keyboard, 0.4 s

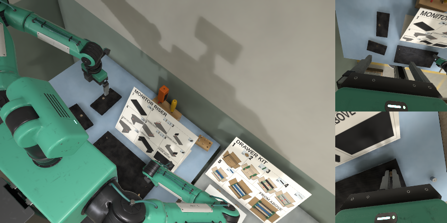R 114 1348 354, 11 99 9, 63 0 -78, 8. L -184 1000 677, 0 100 0, 77 0 -64, 110. Base. Camera 1378, 12 86 49, 99 -14 0

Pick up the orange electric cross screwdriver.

R> r4 z11
